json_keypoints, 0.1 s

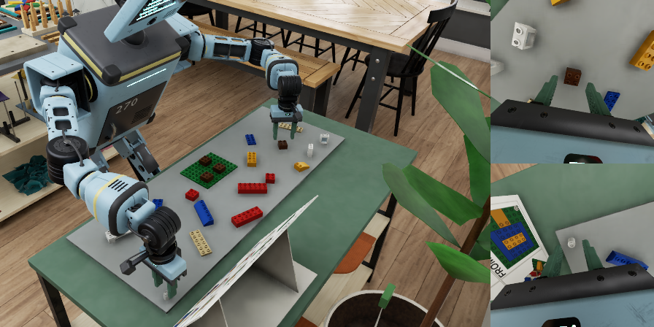R 654 -436 54, -2 0 -100, -100 7 2, 39. L 527 321 61, -1 0 -100, -73 -69 0, 54. Base. Camera 1175 -880 938, -45 66 -60, 81 59 4
{"right": {"points": [656.5, -435.6, 173.8, 683.6, -437.6, 53.3, 625.0, -433.6, 54.4]}, "left": {"points": [527.5, 320.3, 180.7, 499.6, 295.4, 60.8, 553.8, 346.3, 60.6]}, "base": [0.0, 0.0, 0.000]}

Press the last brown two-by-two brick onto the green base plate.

{"right": {"points": [656.4, -435.5, 173.8, 683.5, -437.5, 53.3, 624.9, -433.6, 54.4]}, "left": {"points": [527.2, 320.1, 180.9, 499.5, 295.0, 60.9, 553.6, 346.1, 60.8]}, "base": [-0.1, -0.1, 0.000]}
